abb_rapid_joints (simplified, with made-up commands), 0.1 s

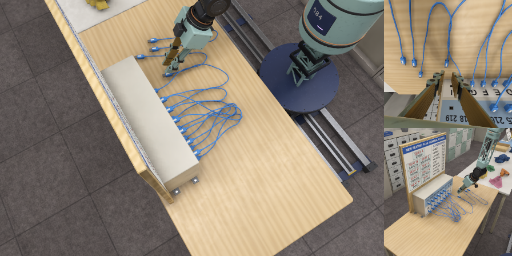R joints 9 46 127 4 -23 0, 795 -125 93, 50 -10 -86, 23 97 1, 26. Torso joints 194. Camera 1017 463 1093, -15 -30 -94, -86 51 -2
MoveAbsJ [8.5,45.6,126.7,4.5,-22.8,0.2], v10, fine, tool0;
g_MoveTo 25.8;
Set_torso [193.9];

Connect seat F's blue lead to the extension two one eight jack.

MoveAbsJ [8.2,47.8,126.8,9.5,-24.7,-1.6], v200, fine, tool0;
